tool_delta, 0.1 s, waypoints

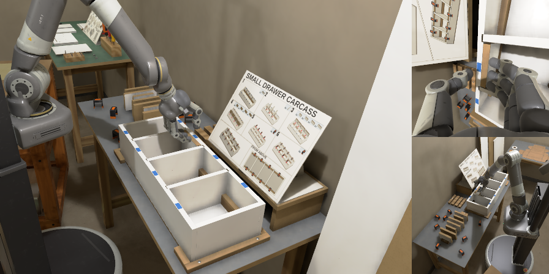R -29 660 1195, 42 88 24, -76 48 -43, 31, tips 0 -28 176, 30 26 178, 0 26 178, -30 26 178. Base. Camera 835, 2 50 87, 100 -5 0

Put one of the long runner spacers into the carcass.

R472488481484494486499t500501500i500500500m500501500r500501500 B499500500
